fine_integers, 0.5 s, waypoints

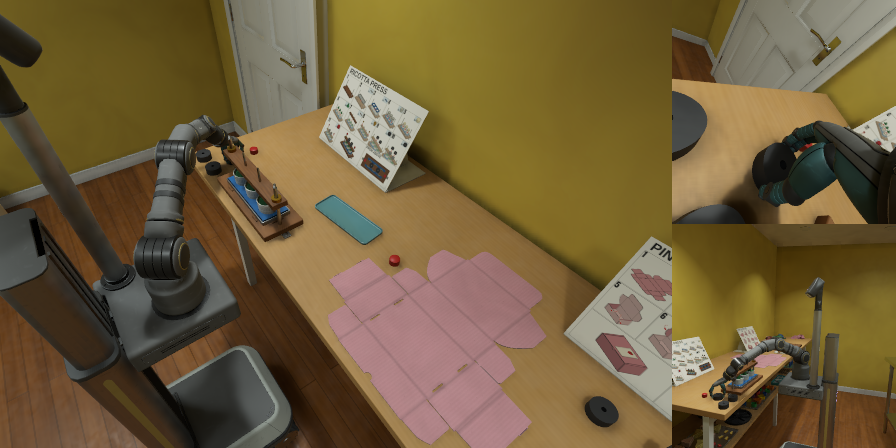R 442 503 897, 0 0 -100, 92 38 0, 46, tips 13 11 105, 20 68 105, 6 70 105. Base. Camera 42 -739 1780, 41 58 -71, 82 -58 0
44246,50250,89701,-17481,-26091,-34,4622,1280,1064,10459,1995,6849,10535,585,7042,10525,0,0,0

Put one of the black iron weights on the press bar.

44576,50035,92330,-17370,-26173,9,3101,1591,4430,9457,1886,4947,10136,466,5139,10026,18,-1,0
